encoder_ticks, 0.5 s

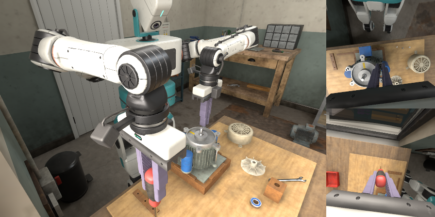R joints 120 31 -124 58 -60 90 99, 583 -299 260, 0 0 -100, -98 -18 0, 29. L joints 108 23 -99 106 106 -84 93, 395 54 190, 0 0 -100, -21 98 0, 9. Torso joints 390. Base. Camera 808 -420 597, -73 49 -49, 57 82 -2
3408,2395,642,2706,1370,3069,3180,29,3279,2314,927,3258,3252,1087,3104,9,390,0,0,2048

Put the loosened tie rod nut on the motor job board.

3409,2394,643,2704,1371,3071,3178,0,3295,2312,914,3254,3265,1096,3209,0,388,0,0,2048
